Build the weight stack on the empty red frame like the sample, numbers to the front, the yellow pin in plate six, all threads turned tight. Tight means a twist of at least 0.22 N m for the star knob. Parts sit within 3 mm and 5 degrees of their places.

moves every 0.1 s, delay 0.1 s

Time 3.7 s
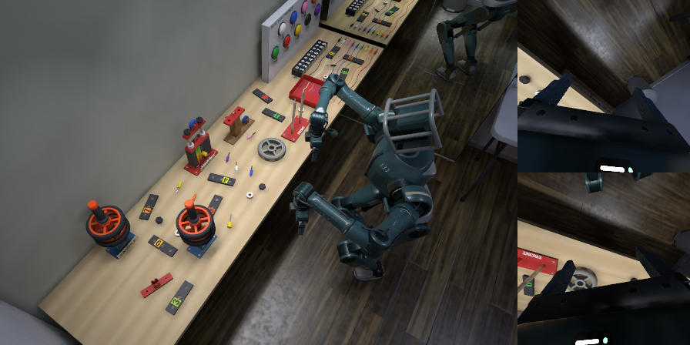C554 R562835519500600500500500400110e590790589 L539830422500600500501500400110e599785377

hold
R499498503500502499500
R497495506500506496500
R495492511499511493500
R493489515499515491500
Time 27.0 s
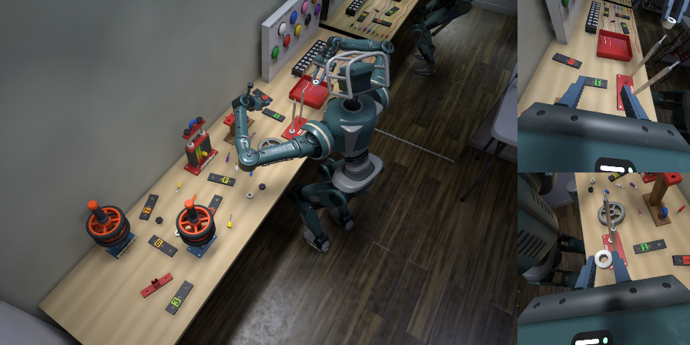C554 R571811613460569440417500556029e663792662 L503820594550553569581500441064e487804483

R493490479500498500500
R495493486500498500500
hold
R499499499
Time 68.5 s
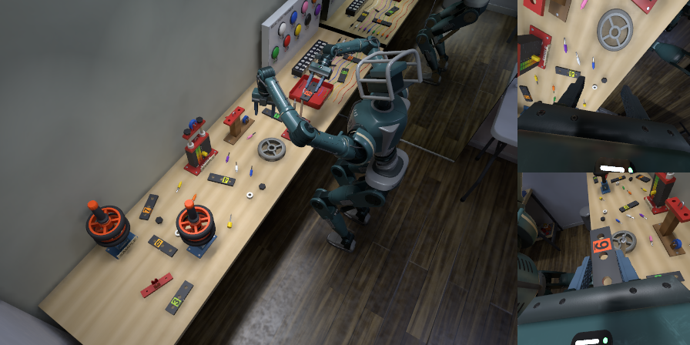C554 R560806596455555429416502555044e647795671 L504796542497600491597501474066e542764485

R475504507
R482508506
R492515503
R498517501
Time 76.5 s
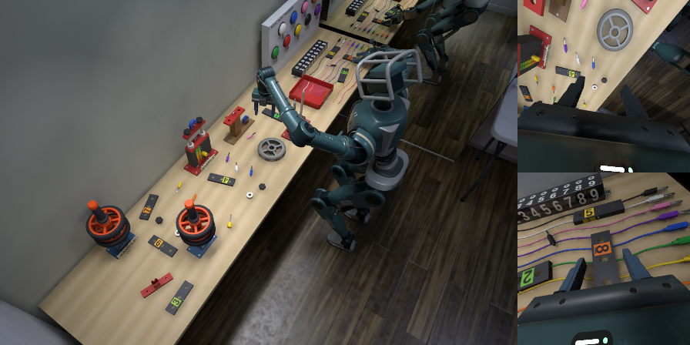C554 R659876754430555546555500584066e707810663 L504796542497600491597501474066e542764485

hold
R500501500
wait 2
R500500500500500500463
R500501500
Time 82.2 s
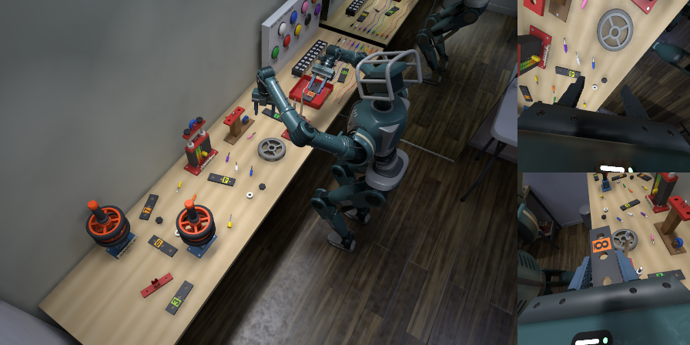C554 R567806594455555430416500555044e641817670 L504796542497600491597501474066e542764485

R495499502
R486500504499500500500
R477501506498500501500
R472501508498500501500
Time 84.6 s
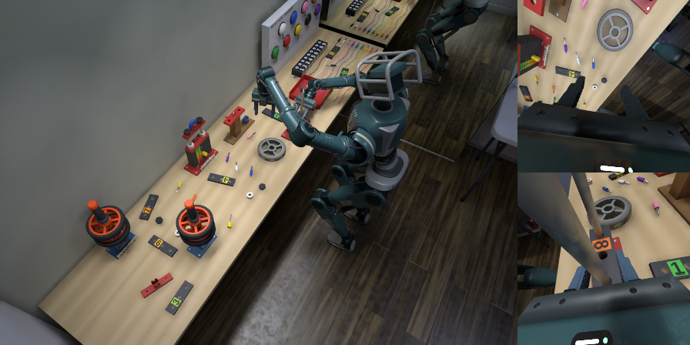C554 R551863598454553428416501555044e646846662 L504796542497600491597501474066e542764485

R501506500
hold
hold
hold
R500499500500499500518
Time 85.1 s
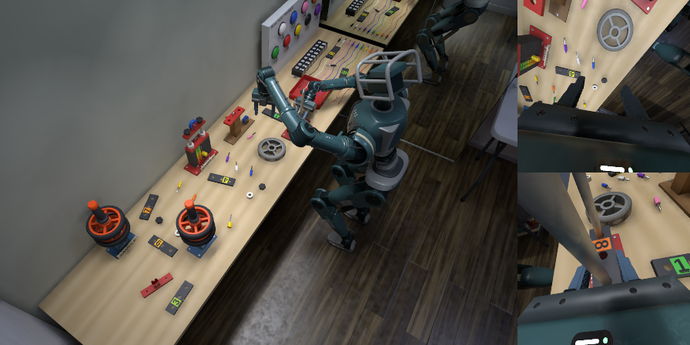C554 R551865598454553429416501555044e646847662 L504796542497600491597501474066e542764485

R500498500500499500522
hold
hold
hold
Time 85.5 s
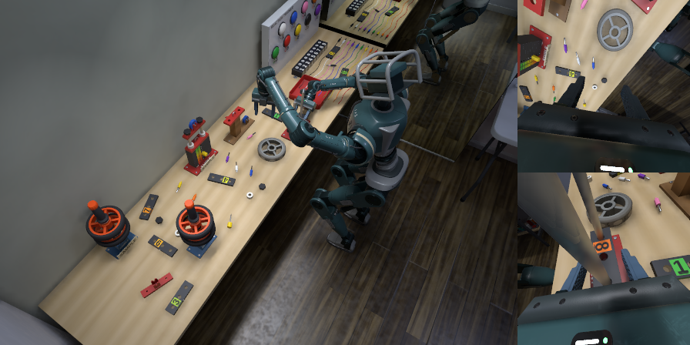C554 R551864598455553428416501554066e646847662 L504796542497600491597501474066e542764485

R501500501
R504495506 L504501499500504500500
R508489511 L508502499500509500500
R510484514 L512502499500515500500
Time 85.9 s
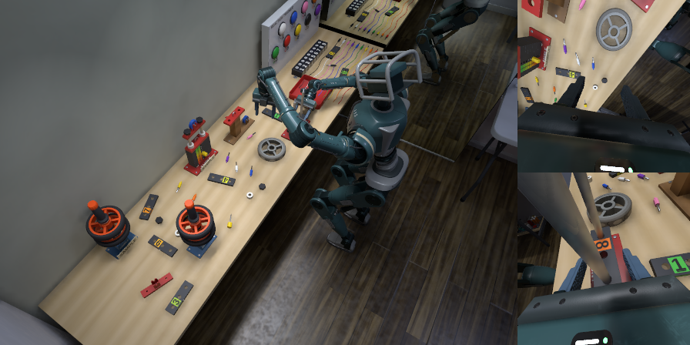C554 R552862600454553428416501554066e648846663 L506797542496600492595501468066e542765483

R512480518500501500500 L514503498499521500500
R514475523502503499500 L515504498499526500500
R516471527504505497500 L516504498500528500500e502503487
R517466532507509494500 L516505498500529500500e502503487
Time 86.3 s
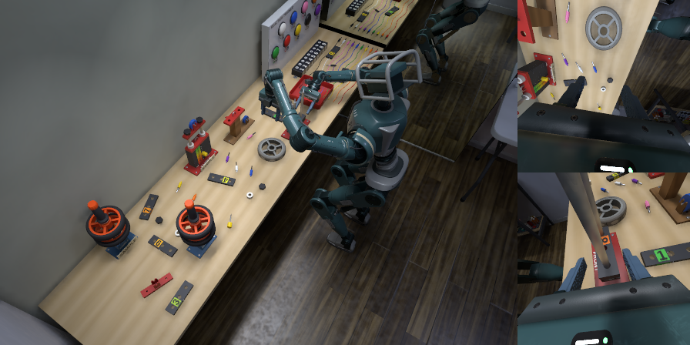C554 R558851610452556432419501558066e655839668 L512798541493599493576501435066e542767478

R518462536509513492500 L516505499499529500500
R518461537510515491500 L515505500499529500500
R518461537510516489500 L514505500500529500500
R518460537510517488500 L514505499500529500500
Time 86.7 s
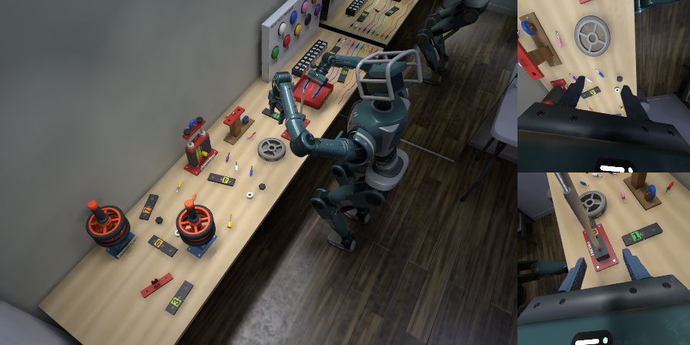C554 R566834627448571452434502575066e661823673 L519800541489599496540501409066e542770474

R519460537510517488500 L514506499500529501500e501505491
R519461537509517487500 L514506500500529501500
R520460537507518487500 L514506500499529500500
R520460535506517487500 L514506501499529500500
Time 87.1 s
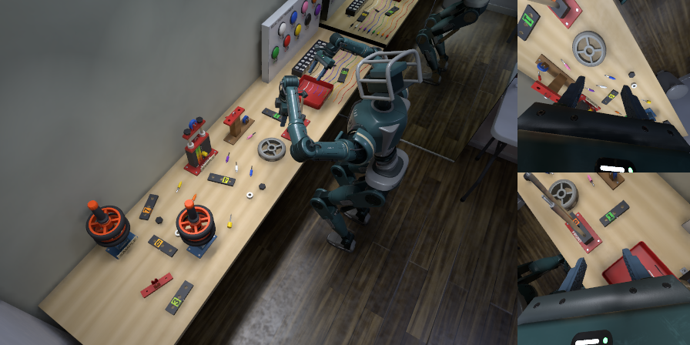C554 R574816644454586476456501590066e660810675 L525803541487599501497501400066e542772470

R521460536505517487500 L514506501500529500500
R522462536504516487500e498460496 L515506500500529500500
R522463535503515487500e506455494 L516507500500529500500
R521467532502512490500e507461493 L516507500500529500500
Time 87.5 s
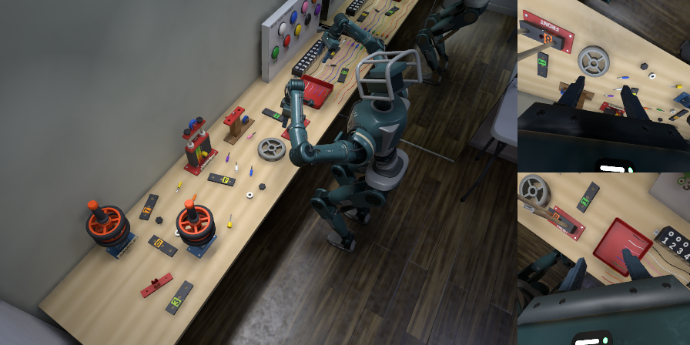C554 R584799660468594492480502598066e660793673 L532806541488599507453500411066e542776467

R518474528502510492500e506471493 L516507500500529500500
R513483521501507495500e505479494 L515507500500525500500
R508489513501504497500e505485495 L514506500500521500500
R504494506e504491497 L511504500500516500500
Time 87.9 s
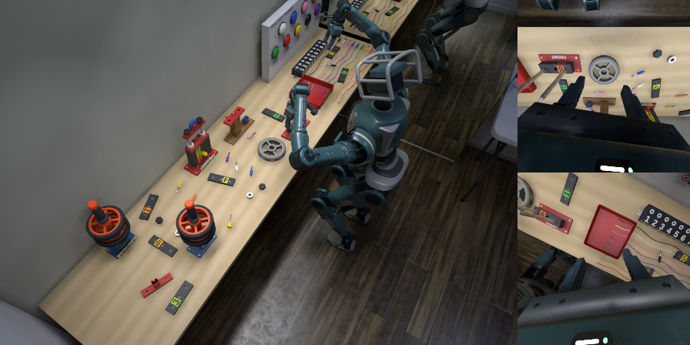C554 R590790669476597497491501600066e662783670 L539809541491599511423500436066e541779465

Re501497499 L507502499500510500500
L503502499500505499500
L501501500
hold
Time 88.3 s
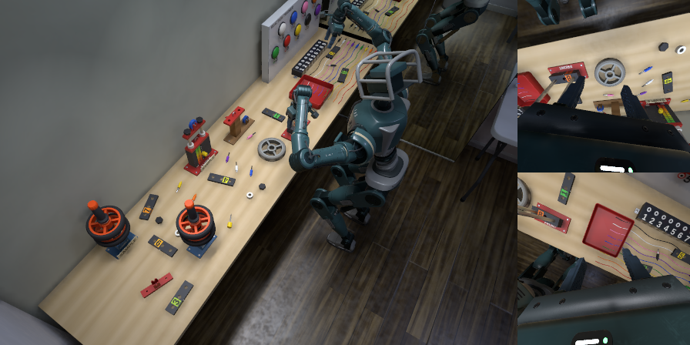C554 R590790670476597497492501600066e663783670 L541810541493599512417501444066e541780464

hold
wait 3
L499501500
hold
L500500500
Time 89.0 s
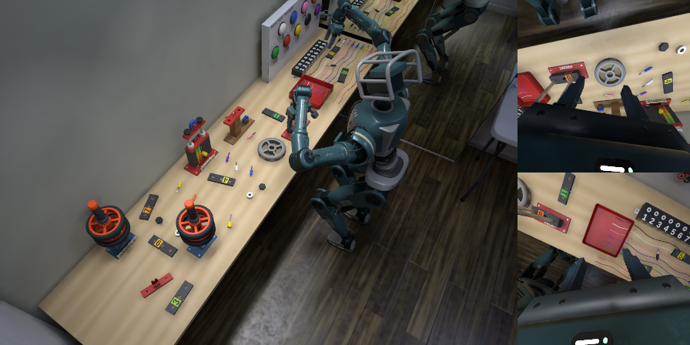C554 R590790670476597497492501600066e663783670 L541810541493599512417501444066e541780464

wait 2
R500500501
B501502501
B502504502
B502506502
B503507502
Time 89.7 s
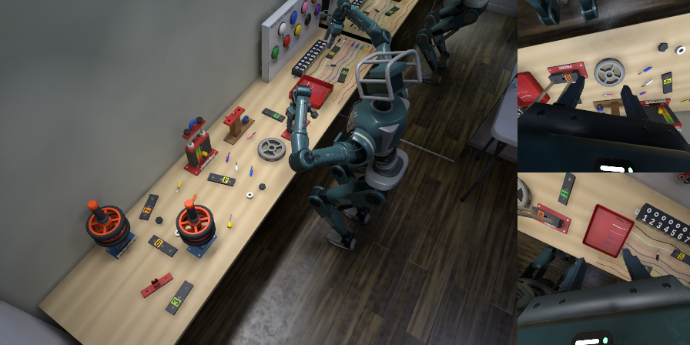C554 R588790669476597497491501600066e661783669 L540810540493599512417501444066e540780463

L500500500 B504509503
B504511505
B505513505
B506515506
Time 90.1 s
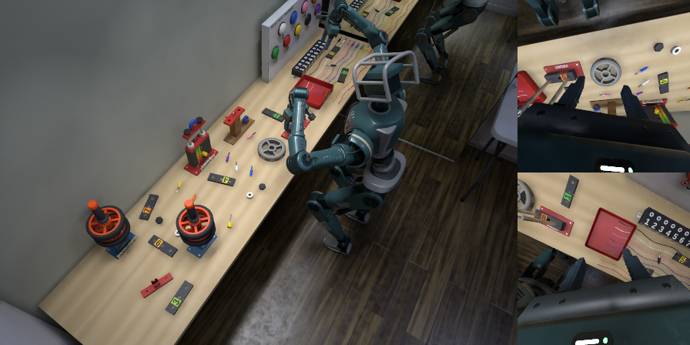C554 R583790666476597497490501600066e655783667 L536810536493599512418501443066e537780459

B507516506
B507518507
B507520508
B508521508
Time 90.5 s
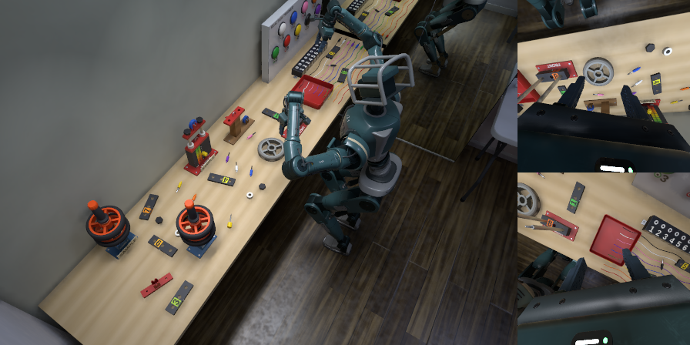C554 R576790661476597496488501599066e648783663 L530810531492599511419501441066e533780454

B509522508
B510524509
B510526510
B511527511
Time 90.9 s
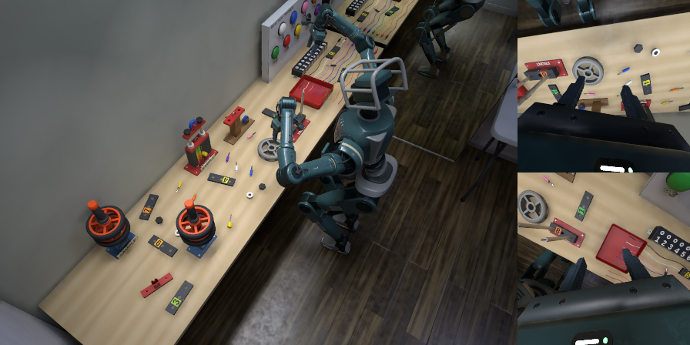C554 R562790652476597496485501599066e633783655 L521810520492599511421501439066e525780442

B511529511
B512530512
B512531512
B513532513
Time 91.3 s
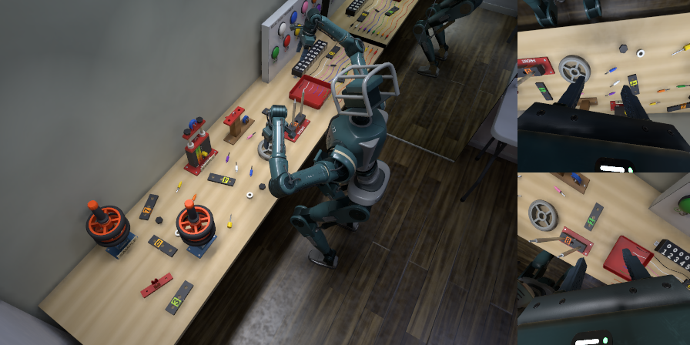C554 R547790640476597495482501598066e617783646 L510810507492599511423501436066e518780429

B513534513
B513534513
B514535513
B514536514
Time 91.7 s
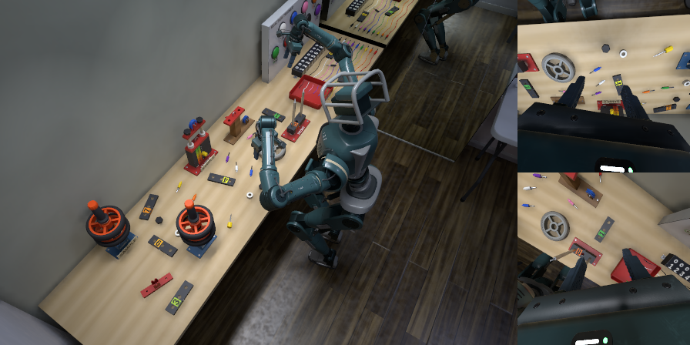C554 R530790627476597494478501598066e600783636 L499810493491599511426501433066e509780414

B514537514
B515538515
B515538515
B515539515
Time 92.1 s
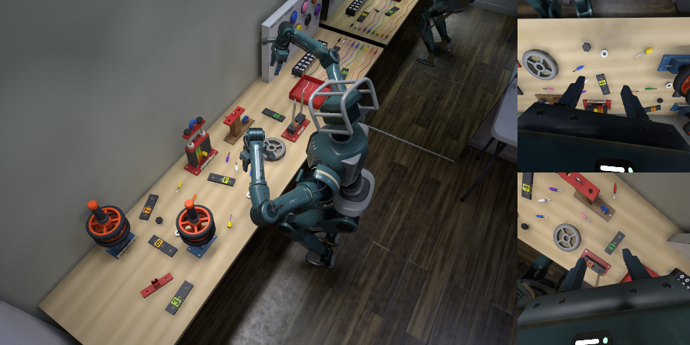C554 R512790611477597493474501596066e581783623 L487810476491599510429501430066e500780398

B515539515
B516539515
B516540515
B516540515
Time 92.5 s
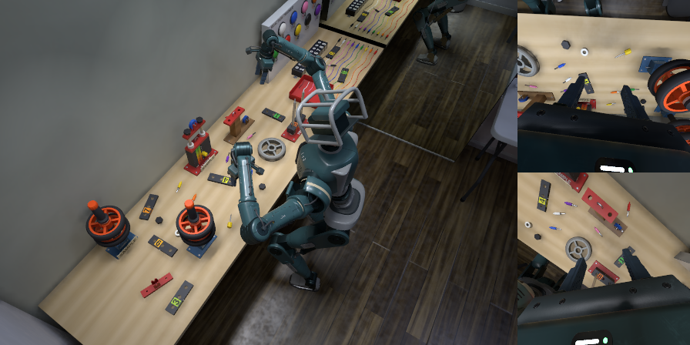C554 R496790596477597492470501595066e567783612 L476809460490599510432501427066e494780385

B516541516
B515540516
B515541516
B516540515
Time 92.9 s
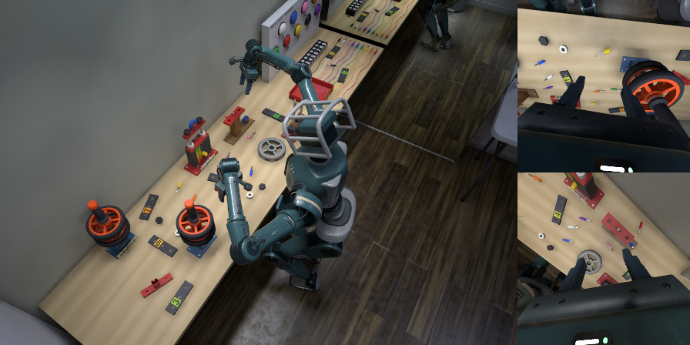C554 R476790575478597491465501593066e543783593 L464810438490599509436501423066e485780362

B516540515
B515540515
B515539515
B515538515
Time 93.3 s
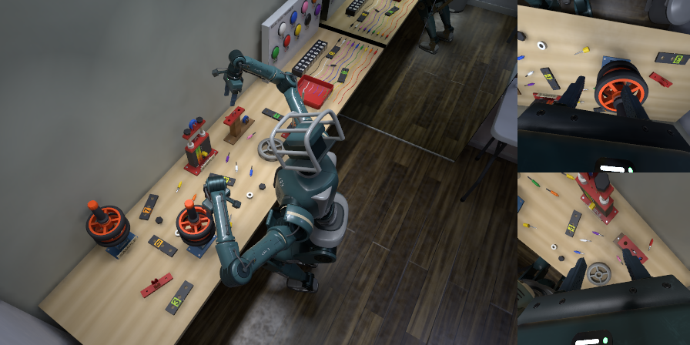C554 R461790558478597490461501592066e530783581 L454810421490599509439501421066e479780348

B515538515
B515538515
B514536514
B514536514
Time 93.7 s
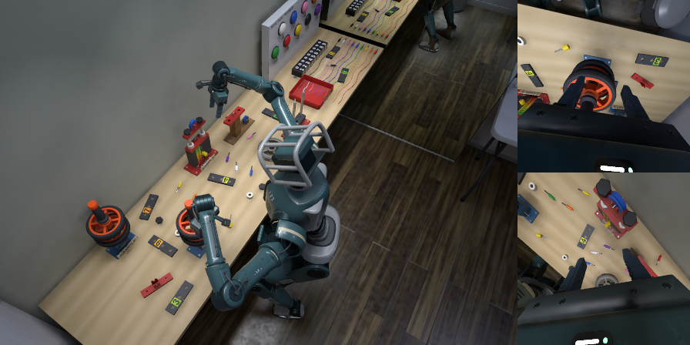C554 R444790537479597489456501590066e510783561 L444810399489599508443501418066e473780325

B514535513
R500500499 B513534513
B513533513
B512532512
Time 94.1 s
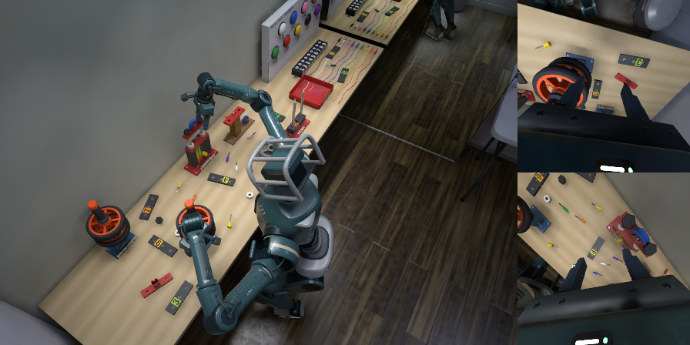C554 R431790519479597488452501588066e496783546 L437810381489599508447501415066e468780309

B512530512
B512529511
B511527511
B510526510
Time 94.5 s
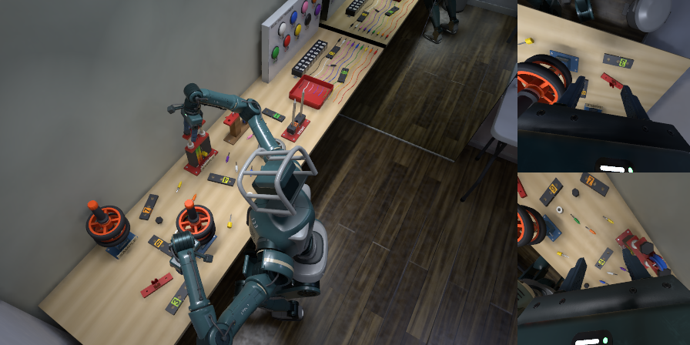C554 R420790503479597487449501586066e484783533 L431810365488599508450501414066e465780295

B510525510
B510524509
B509522509
B508521508
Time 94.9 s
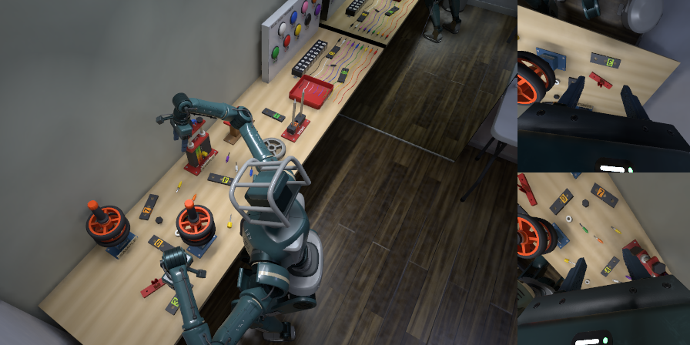C554 R412790491480597487447501585066e477783524 L428810354488599507452501412066e463780285

B507519507
B507517506
B506515506
B505514505
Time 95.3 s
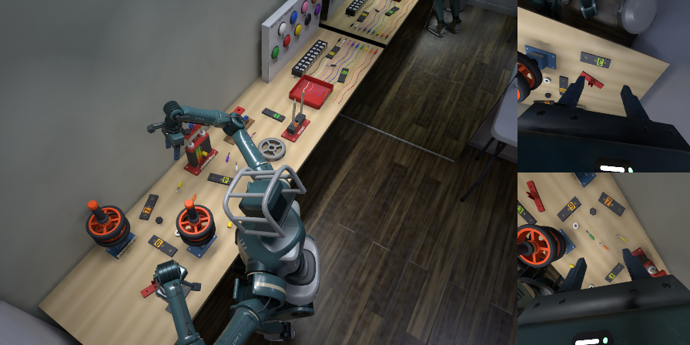C554 R406790479480597486445501583066e469783513 L424810342488599507454501411066e462780274

B505512505
B504510504
B503508503
B503507502
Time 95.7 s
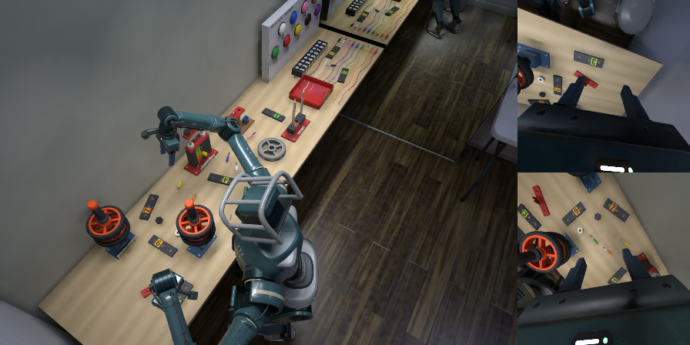C554 R402790473480597486444501583066e465783508 L422810336488599507456501410066e461780269

B502505502
hold
hold
hold
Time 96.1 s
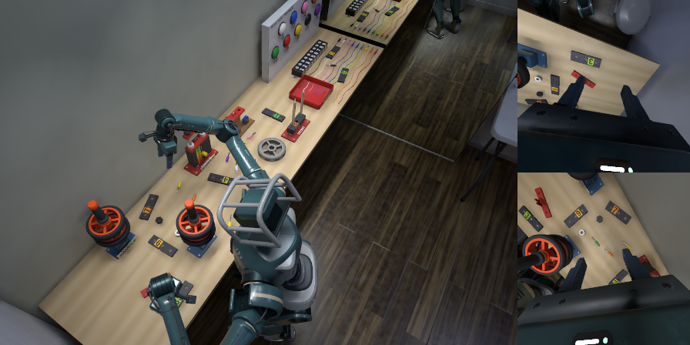C554 R401790470480597486443501582066e464783507 L422810334488599507456501410066e461780268

hold
hold
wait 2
R500498500 L500498500
R500491500e500491500 L500491500e500491500
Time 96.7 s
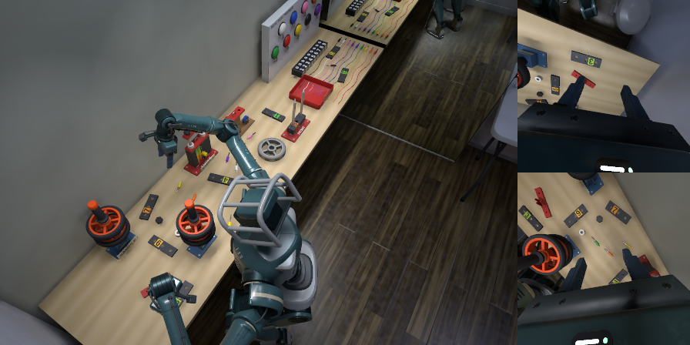C554 R401790471480597486443501582066e464783507 L422810334488599507456501410066e461780268

R500483500e500483500 L500483500e500482500
R500477500e500478500 L500477500e500478500
R500474500e499476498 L500474500e499477501
R500475500e499477499 L500476500e500478501
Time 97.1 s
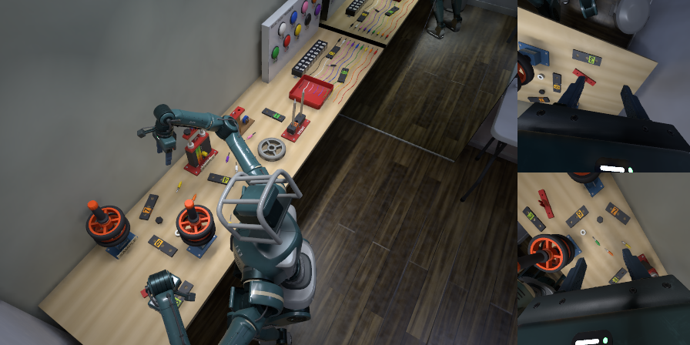C554 R401781471480597486443501582066e464773506 L422801334488599507456501410066e461771268

R500480500e500480500 L500480500e500480500
R500481500e500481500 L500481500e500480500
R500481500e500480500 L500480500e500480500
R500484500e501482502 L500484500e500482499
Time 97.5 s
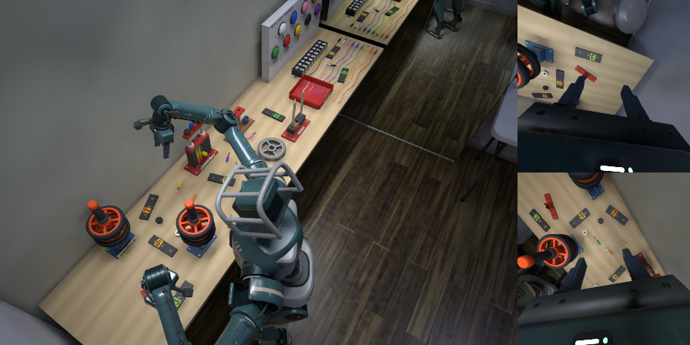C554 R401773471480597486443501582066e464766506 L422793334488599507456501410066e461764268

R500491500e502488503 L500491500e500487499
hold
hold
hold
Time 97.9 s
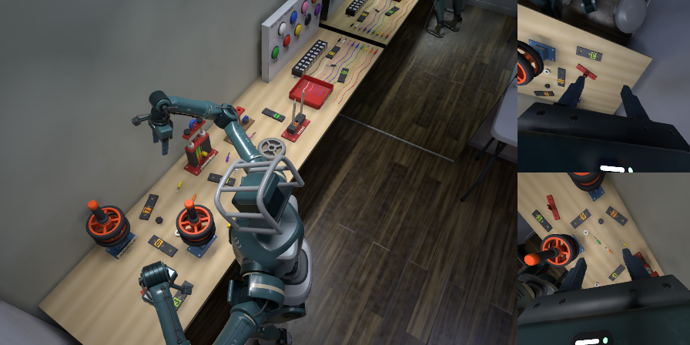C554 R401769471480597486443501582066e464761507 L422788334488599507456501410066e461759268

hold
R500500499
R497507499e502500501
R494516498e504501503
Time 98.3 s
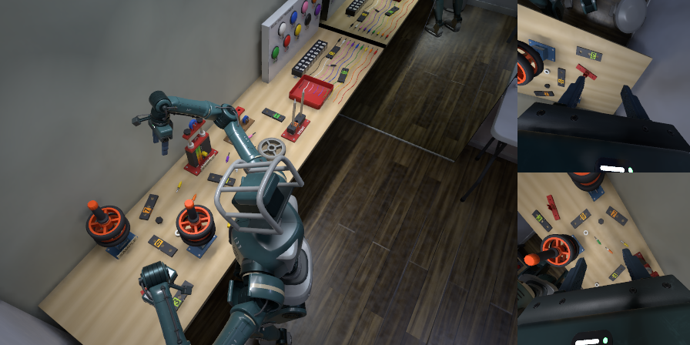C554 R401770470480597486443501582066e464761507 L422788334488599507456501410066e461759268

R490527498e503507505
R486537497e500513505
R483545496
R482549496500498499503
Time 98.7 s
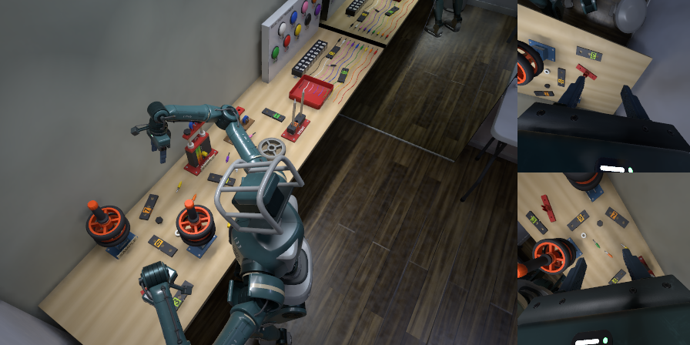C554 R395785469481597486443501582066e465766509 L422788334488599507456501410066e461759268

R482551496501493498500
R482552495502488497507
R481552495503485497500
R482551496504484497507
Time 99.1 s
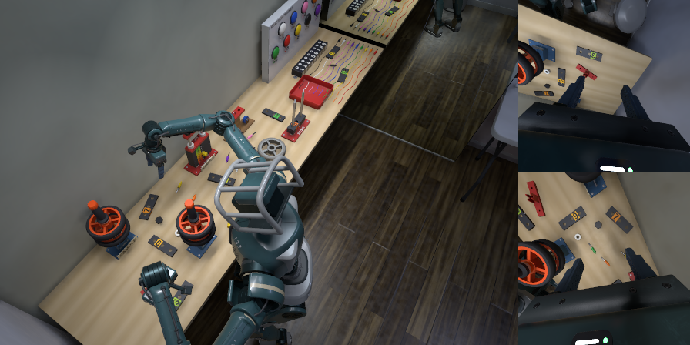C554 R387808467487598486431501572076e459774507 L422788334488599507456501410066e461759268

R482552496504484497500e481514489
R482552496504483497507e481512487
R482552497505483497500
R482551497505483497506
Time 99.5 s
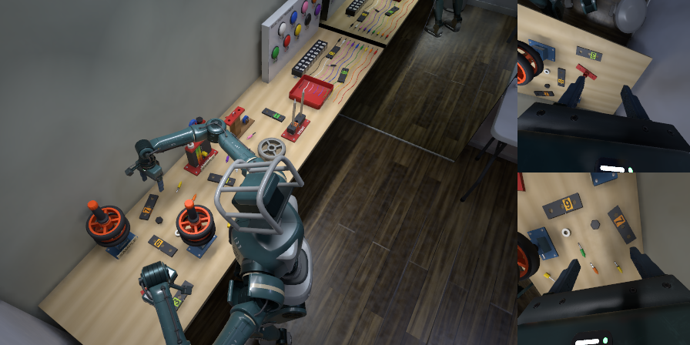C554 R381829465494599490416501554091e453779503 L422788334488599507456501410066e461759268

R482550496505483498500
R483550496505484498500
R484544497504487499500
R486536498503490500500
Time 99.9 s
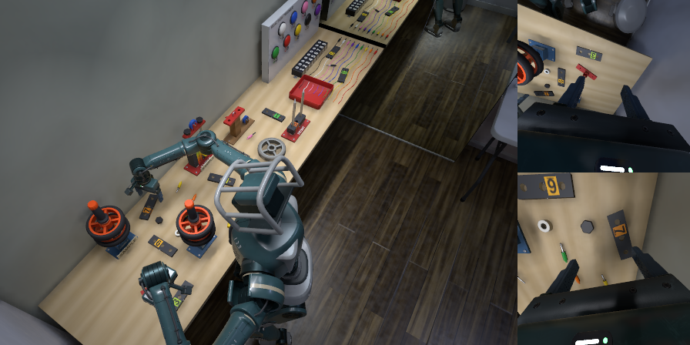C554 R372854463501600497405501530097e442789492 L422788334488599507456501410066e461759268

R491526499502493500500
R494518499502496500500
R496508499
hold
